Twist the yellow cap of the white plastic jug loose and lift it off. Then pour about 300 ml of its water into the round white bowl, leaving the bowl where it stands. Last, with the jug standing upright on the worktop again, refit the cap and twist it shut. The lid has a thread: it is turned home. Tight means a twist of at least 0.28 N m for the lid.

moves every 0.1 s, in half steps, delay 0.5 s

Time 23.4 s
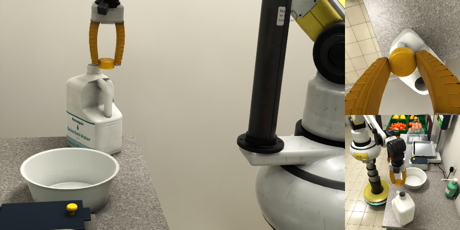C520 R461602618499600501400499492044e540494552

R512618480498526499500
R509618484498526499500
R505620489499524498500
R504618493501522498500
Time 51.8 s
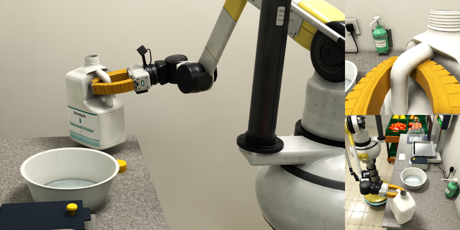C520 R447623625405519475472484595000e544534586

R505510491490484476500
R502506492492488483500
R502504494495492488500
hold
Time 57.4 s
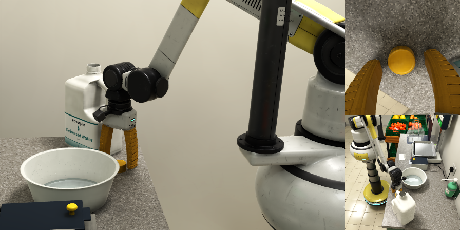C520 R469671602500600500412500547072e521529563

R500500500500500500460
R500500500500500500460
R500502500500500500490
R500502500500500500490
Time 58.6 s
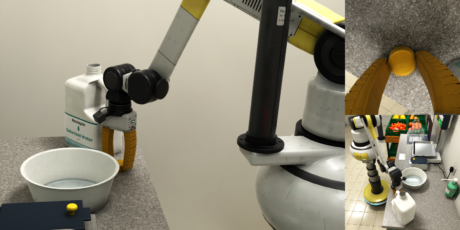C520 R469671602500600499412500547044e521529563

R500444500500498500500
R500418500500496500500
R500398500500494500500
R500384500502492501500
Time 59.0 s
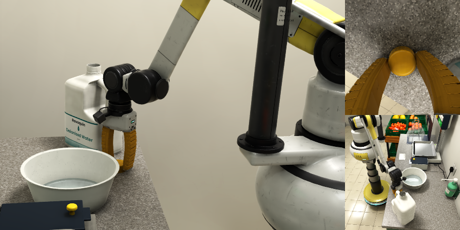C520 R469670602500600500412500547044e521528563

R500380500502488501500
R499378504500482500500
R496382507500474500500
R495382509500466500500
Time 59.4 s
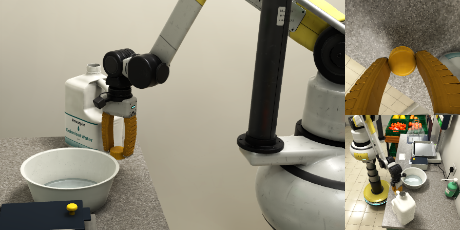C520 R469655602500600499411500545044e525516560

R493380509500460500500
R492380512500458500500
R482390528501450502500
R470404548501442502500
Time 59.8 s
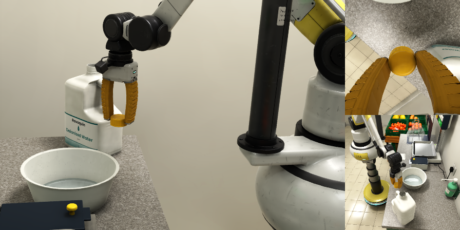C520 R469630603500600500406500533044e534500553

R455434570500438500500
R444460588500436500500
R441484591501442502500
R447494583501448502500
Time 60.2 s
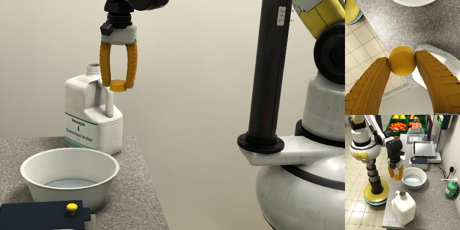C520 R467605606500600500400500503044e542490548

R462498562501462502500
R474502540501476502500
R488502520503488503500
hold
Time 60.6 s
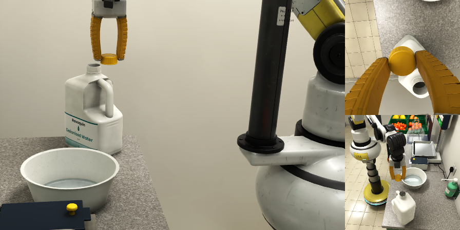C520 R457596622501600499408500461044e537498555

R500500500
hold
hold
hold
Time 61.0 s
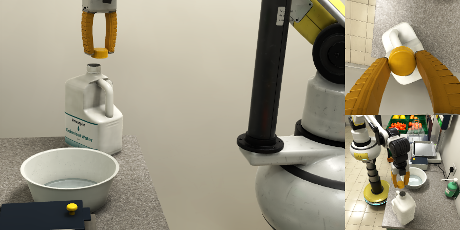C520 R451595631500600499417500444044e533507560

R496504505
R490508514
R482516526
R478522533
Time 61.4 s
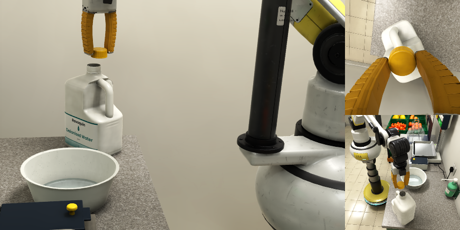C520 R451595631500600500418500443044e533506560

R482526528
R486524519
R493520509
R499516504500500500500
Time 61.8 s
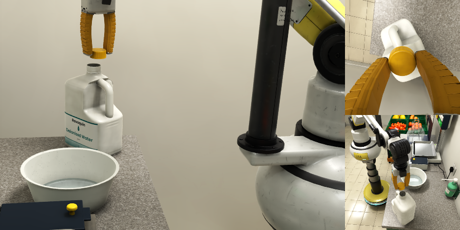C520 R449597634500600500418500443044e531510562

R500516500
R500516500
R500512500
R500506500
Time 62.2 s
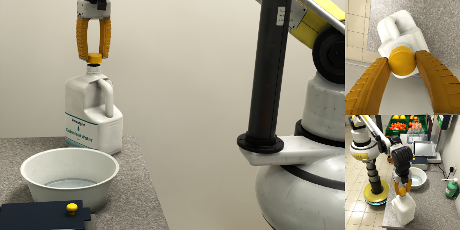C520 R446602638500600500418500443044e528518566

hold
hold
R500506500
R500512500
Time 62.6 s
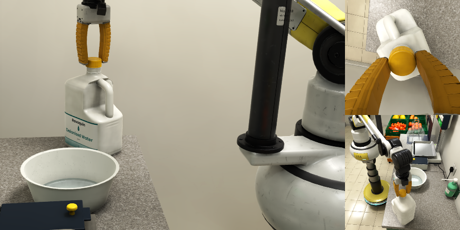C520 R446605638500600500418500443044e528519566

R500516500
R500514500500508500500
R500508500500546500500
R500506500500588500500
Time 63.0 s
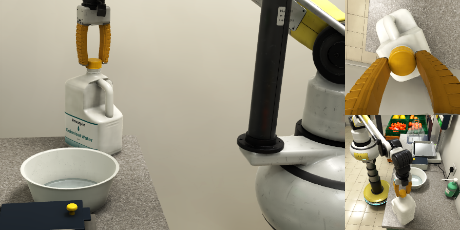C520 R446606638500600500418500443044e528520566

R500506500500612500500
R500506500498618499500
R498506499498618499500
R498506499498618499500
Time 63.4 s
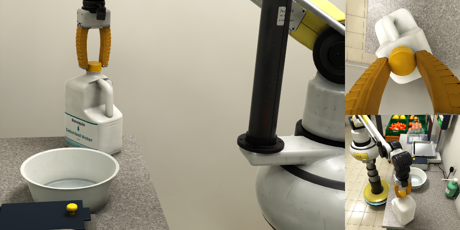C520 R446608638500600500411500454044e528520566

R498506499500618500500
R498506499500620500500
R498506501498620499500
R498506501498618499500
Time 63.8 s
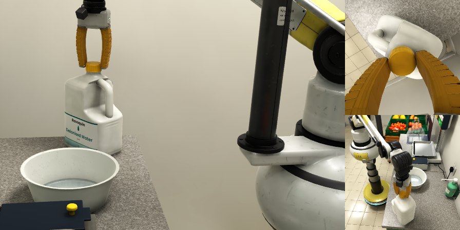C520 R447608638500600500406500533044e528520566

R498506501500618500500
R499506502500618500500
R499506502498620499500
R499506502498618499500
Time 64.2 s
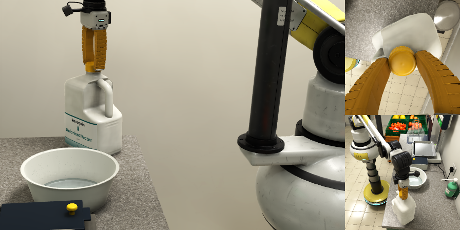C520 R447608638500600500461500592044e528520566

R499506502500618500500
R499506502500620500500
R499506502498618499500
R501508502498614499500
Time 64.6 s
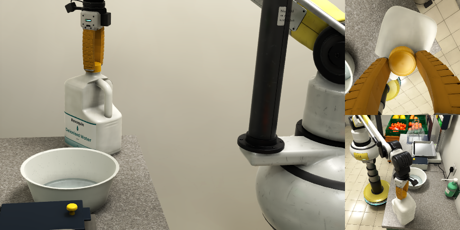C520 R446608638500600500542500591044e527520566

R501512502500596500500
R501516502500576500500
R501520502500564500500
R499524502498560499500
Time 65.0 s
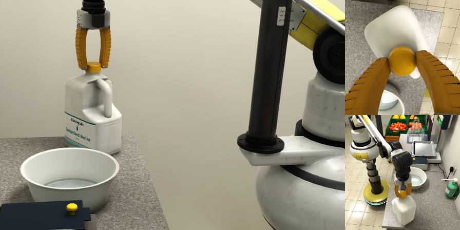C520 R446608638500600500595500530044e527520566

R501524502498564499490
R501522502498566499490
R501520502500568500490
R501518502500568500490
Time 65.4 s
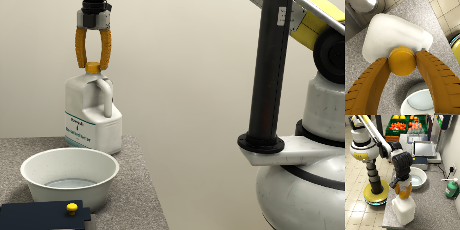C520 R446609638500600500596500472045e527521566

R499518502498570499490
R498520501498568499500
R498520501498546499500
hold
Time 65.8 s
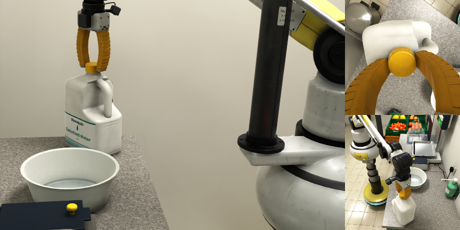C520 R446609638500600500574501433046e527521566

hold
hold
hold
R498522501500510500500
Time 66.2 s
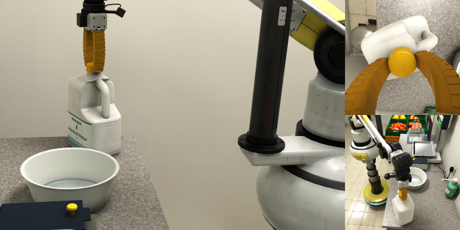C520 R447609638500600500540500408046e527521567

R498522501500548500500
R498522501499584502500
R495520503499568502500
R497520503500530500500
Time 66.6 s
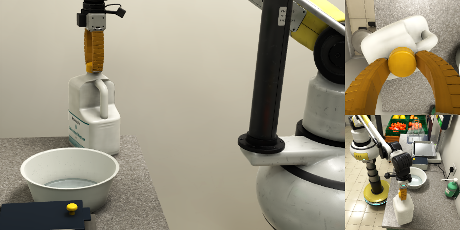C520 R447609638500600500539500408046e527521567

hold
hold
R498508501500502500536
R500498500
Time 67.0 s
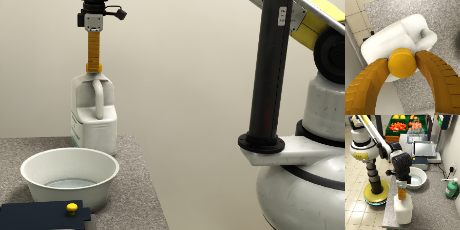C520 R447610638499600500501500400045e527521566

R500496500
R500496500500502500500
hold
hold
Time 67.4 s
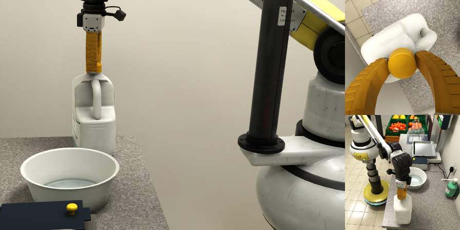C520 R447610638500600500499500400044e527521566

hold
hold
hold
hold
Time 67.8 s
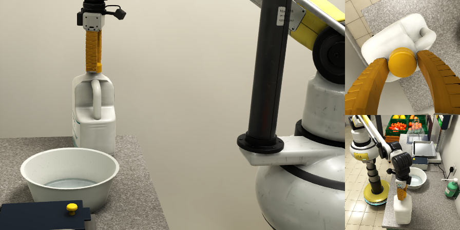C520 R447609638500600500498500400074e528520566

R500490500
R500478500
R502458499
R506442493500500500512
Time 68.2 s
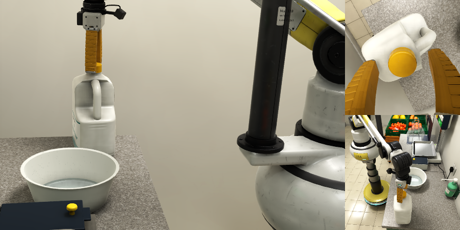C520 R447609638500600500498500400084e528520566

R525432478
R544430461500500500523
R555436453
R550448456500500500513
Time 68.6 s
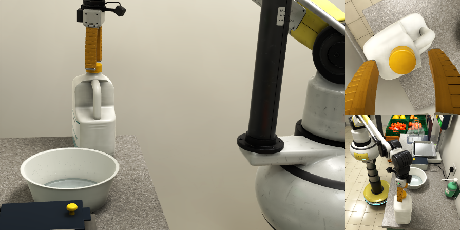C520 R447604638500600500498500400084e528518565

R536466469
R522480481
R511490491
hold
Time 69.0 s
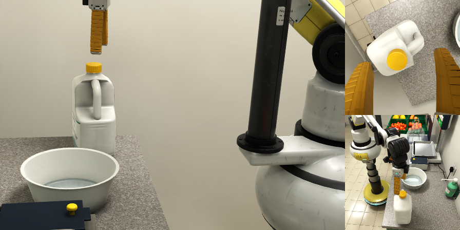C520 R454590631499600500498500400107e536502559

hold
hold
hold
hold
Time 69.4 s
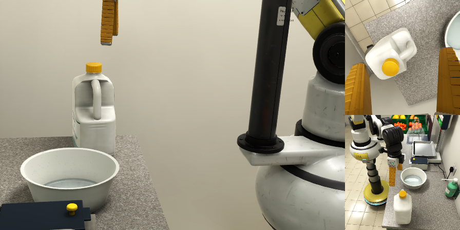C520 R460585626499600501498500400111e541495555

hold
hold
hold
hold
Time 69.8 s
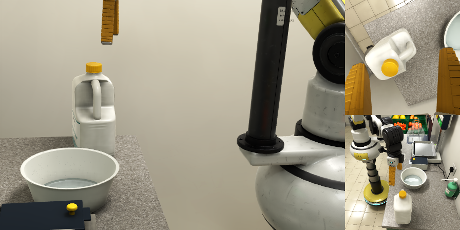C520 R460585626500600500498500400111e541495555

hold
hold
hold
hold
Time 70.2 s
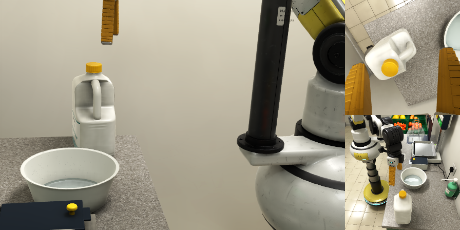C520 R460585626500600500498500400111e541495555

hold
hold
hold
hold
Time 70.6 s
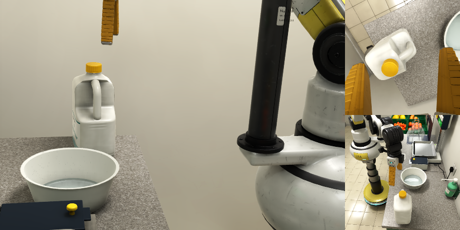C520 R460585626500600500498500400111e541495555

hold
hold
hold
hold
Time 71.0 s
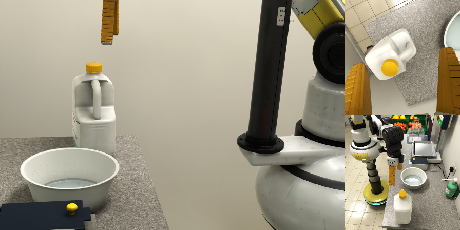C520 R460585626500600500498500400111e541495555

done
